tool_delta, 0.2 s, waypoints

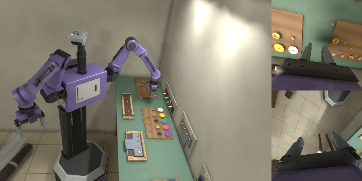R -413 763 720, 0 100 0, 72 0 69, 94. L 264 1007 1474, 0 100 -1, -10 1 99, 35. Base. Camera 1099, 7 55 83, 99 -12 0

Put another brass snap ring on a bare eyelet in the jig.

R500500500 L491622499501499500500 B500500499
